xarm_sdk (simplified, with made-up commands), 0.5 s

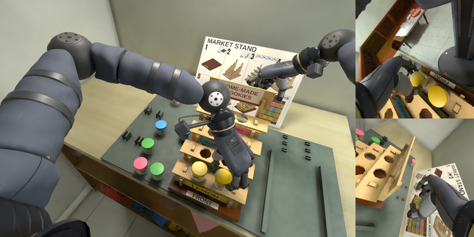R 661 -60 999, 0 0 -100, 26 97 0, 26, tips 16 19 107, 16 75 108, 6 43 74, -10 40 66, -21 39 60. L 368 -5 929, -2 1 -100, 54 84 0, 38, tips 15 -18 124, 24 -71 125, 6 -71 125, -10 -42 56, -22 -41 51. Base. Head 22 46. Camera 125 30 1373, 64 26 -72, 38 -93 0
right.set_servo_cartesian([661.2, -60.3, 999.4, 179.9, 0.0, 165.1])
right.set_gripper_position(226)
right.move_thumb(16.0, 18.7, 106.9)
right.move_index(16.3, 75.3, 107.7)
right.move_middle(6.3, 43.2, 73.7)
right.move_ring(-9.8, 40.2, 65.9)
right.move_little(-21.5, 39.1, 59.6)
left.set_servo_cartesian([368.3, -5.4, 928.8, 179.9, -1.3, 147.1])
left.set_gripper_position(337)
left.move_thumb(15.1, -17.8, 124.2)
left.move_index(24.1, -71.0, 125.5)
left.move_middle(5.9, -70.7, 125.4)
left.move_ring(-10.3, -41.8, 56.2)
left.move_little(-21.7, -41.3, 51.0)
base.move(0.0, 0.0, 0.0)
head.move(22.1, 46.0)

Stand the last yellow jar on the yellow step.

right.set_servo_cartesian([661.0, -60.0, 999.6, 179.9, 0.0, 165.1])
right.set_gripper_position(227)
right.move_thumb(16.0, 18.8, 106.9)
right.move_index(15.9, 75.0, 107.6)
right.move_middle(6.3, 43.2, 73.8)
right.move_ring(-9.8, 40.1, 66.0)
right.move_little(-21.3, 39.1, 59.9)
left.set_servo_cartesian([368.7, -5.5, 917.3, 179.9, -1.2, 147.2])
left.set_gripper_position(209)
left.move_thumb(16.2, -30.2, 122.4)
left.move_index(22.8, -64.2, 124.6)
left.move_middle(5.8, -65.0, 123.6)
left.move_ring(-10.5, -42.0, 56.0)
left.move_little(-21.2, -41.3, 50.9)
